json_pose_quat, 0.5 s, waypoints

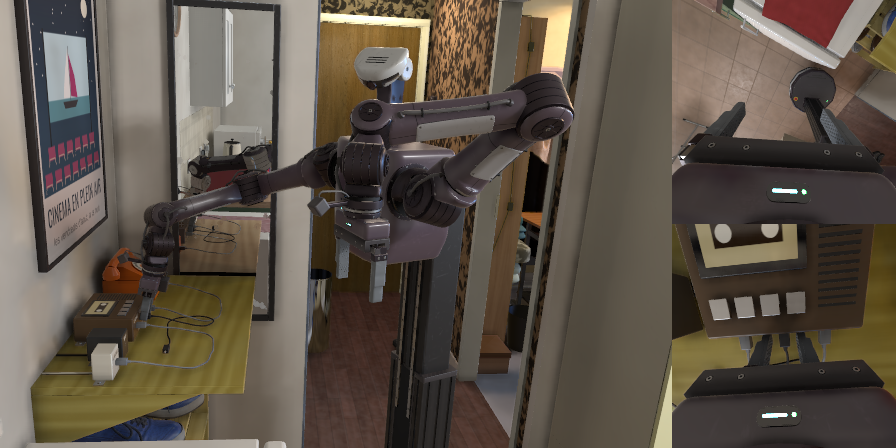R 566 -394 45, 19 -7 -98, -36 -93 0, 34. L 321 356 375, -1 0 -100, 0 -100 0, 110. Base. Camera 797 1174 732, -45 -86 -26, -89 45 5
{"right": {"position": [0.566, -0.394, 0.045], "rotation": [0.018, 0.978, -0.183, 0.102], "gripper": 0.034}, "left": {"position": [0.321, 0.356, 0.375], "rotation": [0.000, -1.000, 0.001, 0.003], "gripper": 0.110}, "base": [0.000, 0.000, 0.000]}

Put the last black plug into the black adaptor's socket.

{"right": {"position": [0.564, -0.394, 0.046], "rotation": [0.018, 0.978, -0.182, 0.104]}, "left": {"position": [0.319, 0.357, 0.376], "rotation": [-0.001, -1.000, 0.001, 0.001]}, "base": [-0.001, 0.000, 0.000]}
